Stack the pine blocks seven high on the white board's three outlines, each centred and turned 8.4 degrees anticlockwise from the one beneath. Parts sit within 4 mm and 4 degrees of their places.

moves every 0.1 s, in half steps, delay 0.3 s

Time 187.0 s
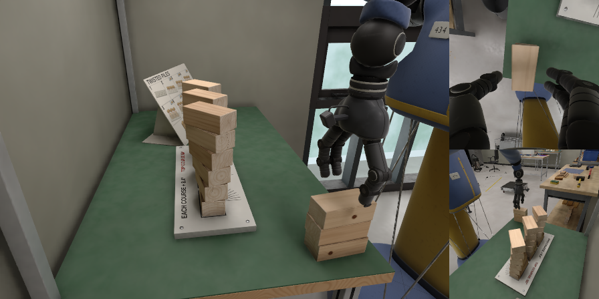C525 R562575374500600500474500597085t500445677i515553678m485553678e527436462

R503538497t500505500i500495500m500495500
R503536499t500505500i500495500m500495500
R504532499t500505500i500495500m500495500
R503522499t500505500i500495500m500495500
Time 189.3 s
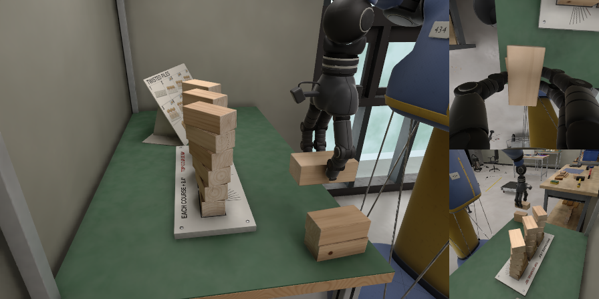C525 R550567380500600500487500599055t500461677i515538678m485538678e525430476

R434416536502522501500
R433422534502522501500
R433428534502522501500
R426446538502524501500e508482540
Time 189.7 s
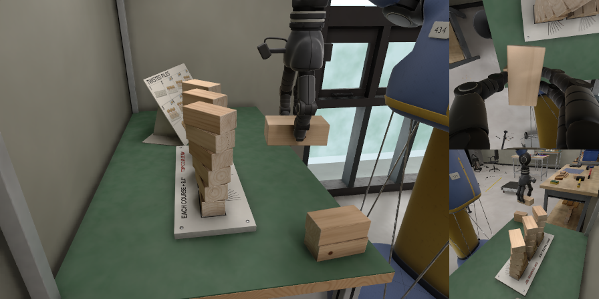C525 R534547389500600499506501600055t500461677i515538678m485538678e528421491

R417462544502528501500e505492539
R410474548501530503500e499502537
R409480549501530503500e496508534
R417484545502528501500e494510527
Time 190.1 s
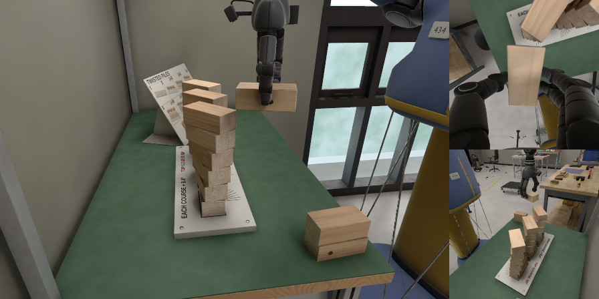C525 R519532397501600500523500597055t500461677i515538678m485538678e530416502

R428490536502524501500e494512519
R450502526501518503500e493512510
R468512515501512503500
R485512508499506502500
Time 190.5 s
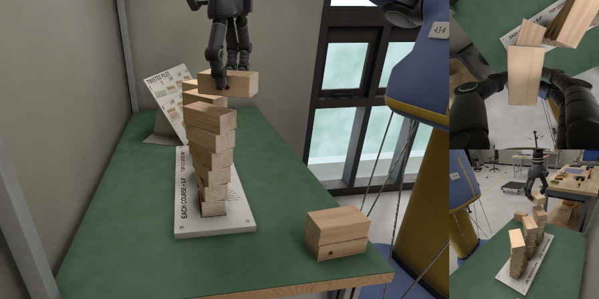C525 R500528407501600500543500590055t500461677i515538678m485538678e530417510

R492512504
R499506502501502503500
hold
hold
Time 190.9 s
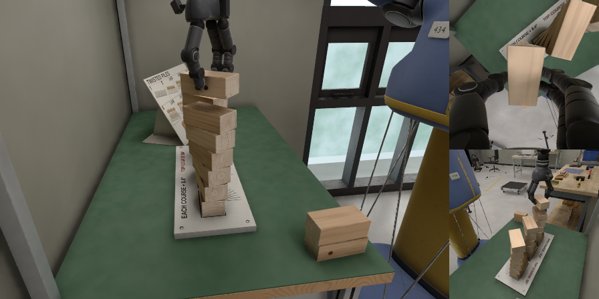C525 R491530412501600500552500585055t500461677i515538678m485538678e528419512

hold
R503496499
R503498499
R503508499
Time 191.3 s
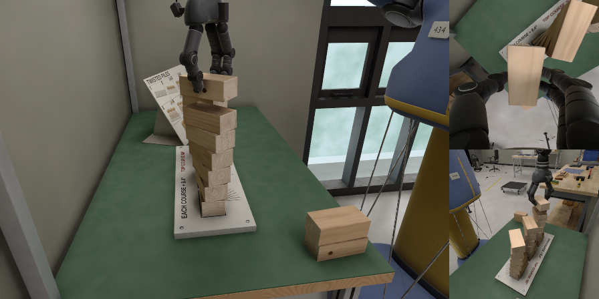C525 R490532412500600500553500585055t500461677i515538678m485538678e528419512

R503518499
R503526499
R503528499
R503520499
R504510499
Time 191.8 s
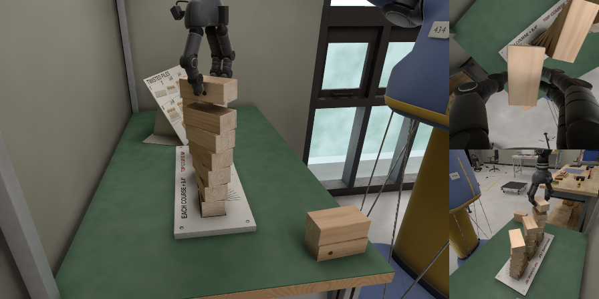C525 R490534412500600500553500585055t500461677i515538678m485538678e527421512

hold
hold
R503498499
hold
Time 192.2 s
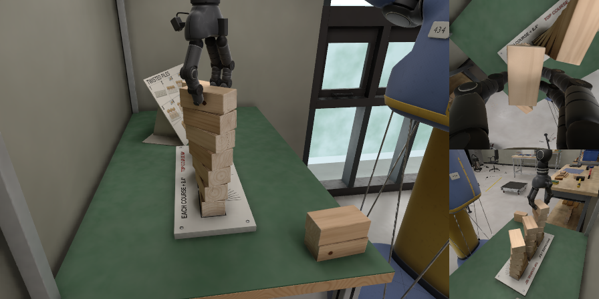C525 R490539412500600500553500585055t500461677i515538678m485538678e526423511

Rt500511497i500491498m500492498
Rt500504499i500497499m500497499
R503496499t500499500i500501500m500501500
Rt500498500i500502500m500502500
Rt500497500i500503500m500503500
Rt500496500i500504500m500504500
Rt500489500i500511500m500511500
Rt500488500i500512500m500512500
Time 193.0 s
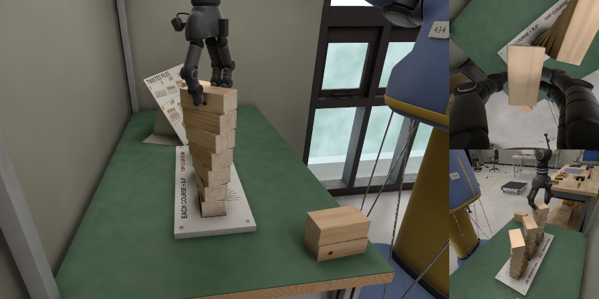C525 R490539412500600500553500585059t500459677i515540678m485540678e526424511

hold
R505484497m500504500
R508466496498498499500
R515452492498496499500
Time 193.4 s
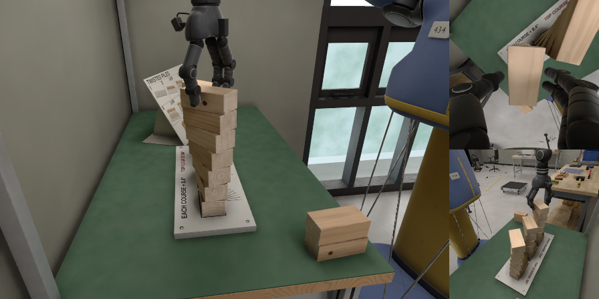C525 R490539412500600500553500585078t500449677i515549678m485550678e526423511

R527446487500492500500e517470493
R548452475500486500500
R566464462500480500500
R578484457500476500500
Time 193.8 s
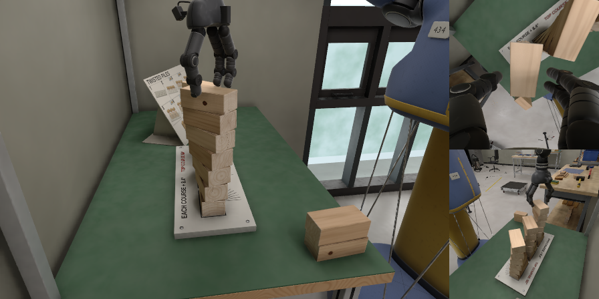C525 R491533412500600499552500586085t500445677i515553678m485553678e527421512

R583500455501474498500
R581520456501474498500
R576540458500476500500e493510460
R574556462500478500500
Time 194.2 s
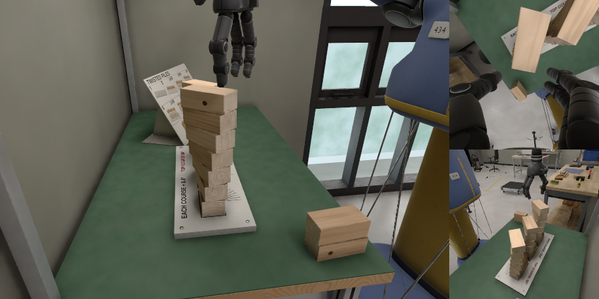C525 R506526404500600499537501593085t500445677i515553678m485553678e531415509

R572564464501480498500
R570572463499480497500
R568572464498478499500
R569574465498478499500
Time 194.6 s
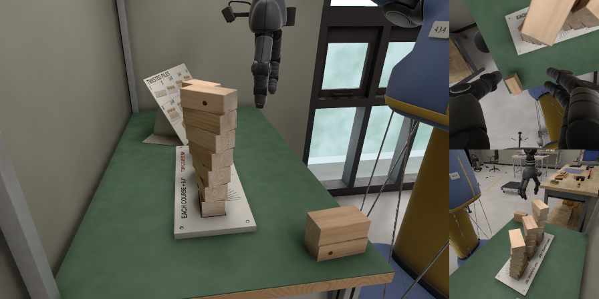C525 R520534396500600500523500597085t500445677i515553678m485553678e530416500

R569572465500480500500e489536442
R570574463500480500500e492536437
R570574463500478500500
R569574465498478499500
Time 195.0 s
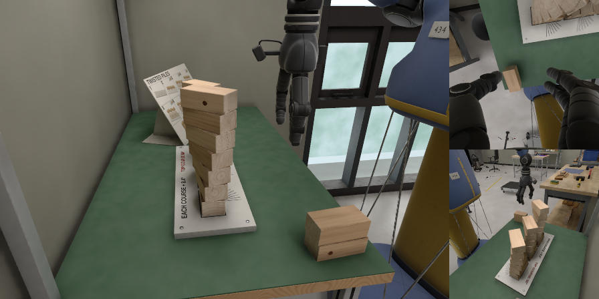C525 R536552388500600500505500600085t500445677i515553678m485553678e526424490

R569574465498480499500
R563568467498482499500
R555562471498482499500
R540554479500488500500e500534454
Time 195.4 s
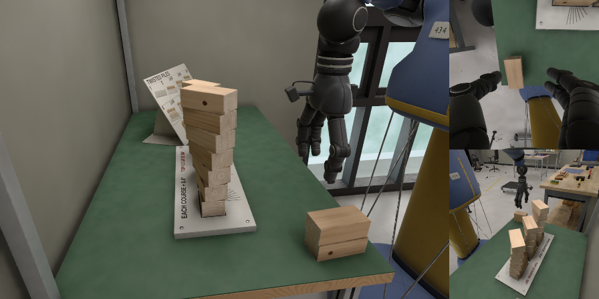C525 R550568380500600500489500599085t500445677i515553678m485553678e525432475

R528546485500492500500
R518534491
R510524495
R505510497
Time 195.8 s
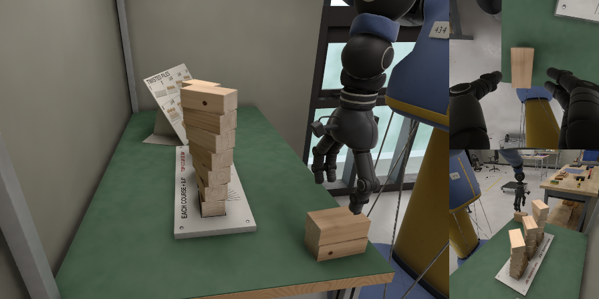C525 R560582375501600501479499598085t500445677i515553678m485553678e525440462

R504504499
R503500499499498502500
R503498499
R503498499500500500500t500502500i500499500m500498500
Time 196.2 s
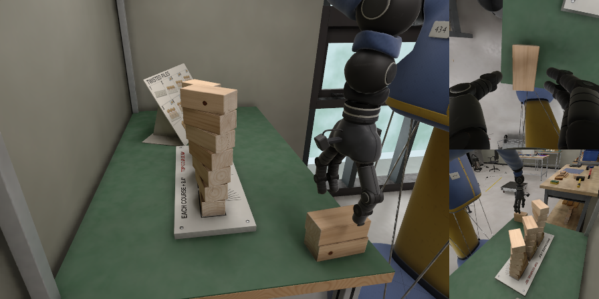C525 R561586374501600500478500597085t500445677i515553678m485553678e525444459

R503506499t500505500i500495500m500495500
R503520499
R503532499499500502500t500505500i500495500m500495500
R502538501t500505500i500495500m500495500
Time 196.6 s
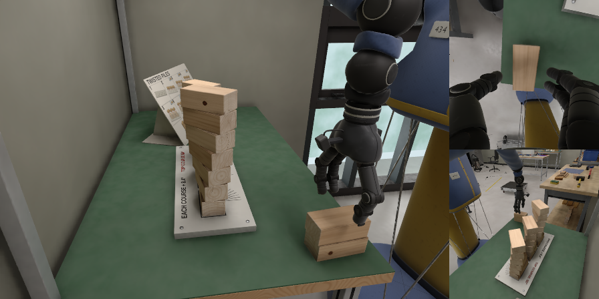C525 R561587374500600500477500597084t500446677i515553678m485552678e525444459

R502538501t500505500i500495500m500495500
R504534501t500505500i500495500m500495500
R503524499t500505500i500495500m500495500
R503516499t500505500i500495500m500495500
